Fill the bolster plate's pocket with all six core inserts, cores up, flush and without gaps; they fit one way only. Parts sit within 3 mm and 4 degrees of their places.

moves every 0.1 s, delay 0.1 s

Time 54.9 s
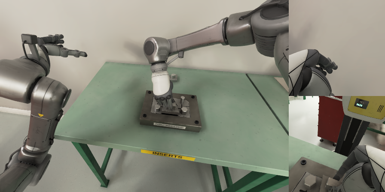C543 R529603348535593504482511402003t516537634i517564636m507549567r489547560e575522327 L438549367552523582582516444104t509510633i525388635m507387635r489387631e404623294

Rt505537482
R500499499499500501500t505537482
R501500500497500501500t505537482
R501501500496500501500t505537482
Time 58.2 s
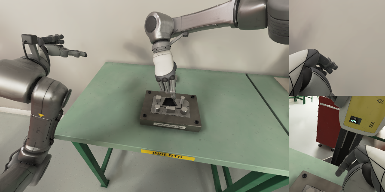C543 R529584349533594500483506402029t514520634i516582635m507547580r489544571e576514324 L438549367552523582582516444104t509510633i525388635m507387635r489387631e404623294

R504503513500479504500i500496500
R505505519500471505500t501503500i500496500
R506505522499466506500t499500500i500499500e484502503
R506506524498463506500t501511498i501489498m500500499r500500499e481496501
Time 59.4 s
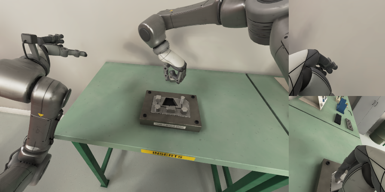C543 R534592379498600507594504467020t514526634i516576635m507547580r489544572e567515326 L438548367552523582582516444104t509510633i525388635m507387635r489387631e404622295

R506506528494463500500
R505506528494463500500e498502501
R505506527495463499500
R505506527495463498500e504507502
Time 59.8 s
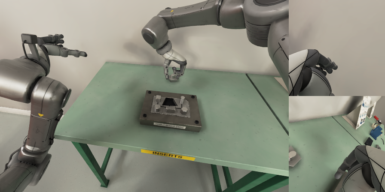C543 R536595390498600496598503518020t514526634i516576635m507547580r489544572e567516327 L438549367552523582582516444104t509510633i525388635m507387635r489387631e404623294

R504507527495462497500e506511503
R504507527496463497500
R504507527496463496500
R504507526497463495500
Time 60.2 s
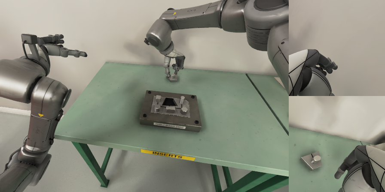C543 R538598400506599489580502560020t514526634i516576635m507547580r489544572e569518327 L438549367552523582582516444104t509510633i525388635m507387635r489387631e404623294

R504508526497462495500
R504508526498463495500
R504509525499464495500
R504508523500465495500
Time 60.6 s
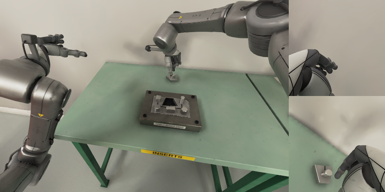C543 R540602413521597491533502594020t514526634i516576635m507547580r489544572e573523328 L438549367552523582582516444104t509510633i525388635m507387635r489387631e404623294

R504509520501469495500
R504509516502475496500
R504508511502483498500
R503504505501491499500
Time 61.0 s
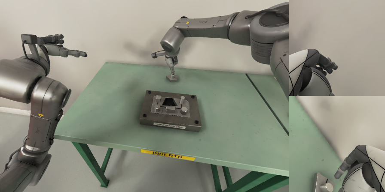C543 R541605420529596499500501600020t514526634i516576635m507547580r489544572e577527329 L438549367552523582582516444104t509510633i525388635m507387635r489387631e404623294

hold
hold
R503509498t500502500
R506519499t501505500i500496500
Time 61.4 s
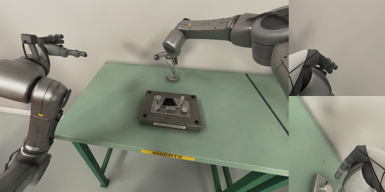C543 R542607421530596501495500600019t514526634i516576635m507547580r489544572e579529329 L438549367552523582582516444104t509510633i525388635m507387635r489387631e404623295

R507522499t501506500
R505516499t501505500i500495500
R503508498t501504500i500495500
R501502498t501504500i500495500
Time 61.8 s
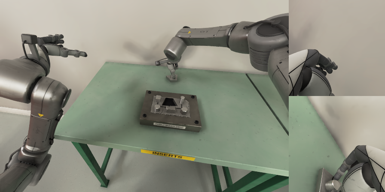C543 R544615421529596501495500600010t516532634i517571635m507547580r489544572e579533329 L438549367552523582582516444104t509510633i525388635m507387635r489387631e404623294

Rt501504500i500495500
R501499499t500504500i500495500
Rt501506498i501494498r500500499
Rt502520493i504480493m500500497r500500497
Rt504533485i506468485
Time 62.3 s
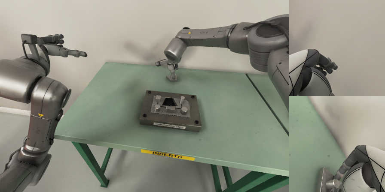C543 R544615421529596501495500600006t516535634i517567635m507547580r489544571e580533329 L438549367552523582582516444104t509510633i525388635m507387635r489387631e404623294

Rt504537482i506465482m500500496r500500497
Rt505538482i506465482m500500497r500500497
Rt504537482m500500497r500500497
Rt505537482m500500497r500500497
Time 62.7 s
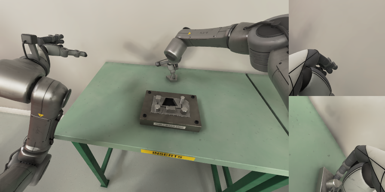C543 R544615421529596501495500600004t516536634i517565635m507547576r489544567e580533329 L438549367552523582582516444104t509510633i525388635m507387635r489387631e404623294

Rt505537482m500500497r500500497
R500497498500501500500t504537482m500500497r500501497
R499489492500508500500t504537482m500500497r500501497
R497480485500517500500t504537482m500500497
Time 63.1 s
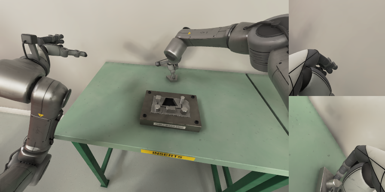C543 R544614420529596500499500600004t516537634i517566635m507548572r489544563e579532329 L438549367552524582582516444104t509510633i525388635m507387635r489387631e404622294

R494474477501526500500t504537482i507464481m500500497r500501498
R492474470500532500500t504537482m500501497
R491476464500535500500t504537482r500501499
R491478462499536500500t505537482r500501499
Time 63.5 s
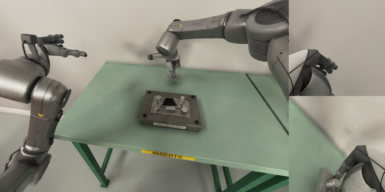C543 R542606410527596491534500594004t516537634i517566635m507548568r489545561e574525329 L438548367552523582582516444104t509510633i525388635m507387635r489387631e404622294

R492480461499536499500t505537482
R493482461499536499500t505536482e476493500
R494484464499536499500t505536482
R494485469499536500500t505536482
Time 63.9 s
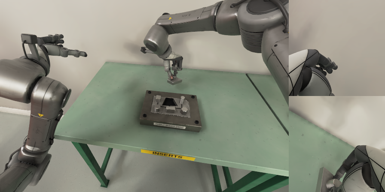C543 R538599395519596479575500566004t516537634i517566635m507549568r489546560e567520328 L438548367552523582582516444104t509510633i525388635m507387635r489387631e404622294

R496487472499536500500t505536482
R497489473499536500500t505536482
R497489474499536499500t505536483e489508503
R497489475499536500500t505536483e490504502
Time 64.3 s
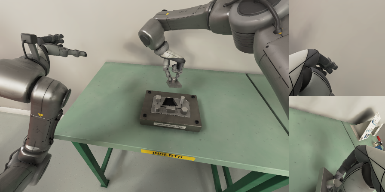C543 R535595382504596472599500515004t516537634i517566635m507549568r489546560e562521328 L438548367552523582582516444104t509510633i525388635m507387635r489387631e404622294

R497490476499536500500t505536482e492500500
R498490477499536500500t505536482e499503501
R498490478499536500500t505536482e506507503
R499491479499536500500t505536482e514509502
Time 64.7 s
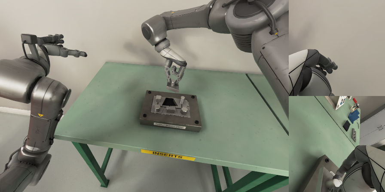C543 R533592373490596474594500465004t516537634i518566635m507549568r489546560e563520328 L438549367552523582582516444104t509510633i525388635m507387635r489387631e404623294

R499492480499536501500t505536483e518508502
R499493481499536501500t505536483e523507500
R500499484499536501500t505536483e525509500
R501506487499536501500t505536483e527512500
